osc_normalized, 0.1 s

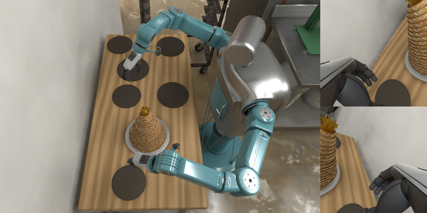R 591 -97 1136, 0 0 -100, 86 50 0, 43, tips 15 18 125, 21 75 125, 4 76 125. L 593 343 1082, 0 0 -100, -87 50 0, 55, tips 15 -12 125, 21 -81 126, 4 -82 125. Base. Camera 575 629 1976, -9 -53 -84, -99 15 1

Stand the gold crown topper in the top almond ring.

done
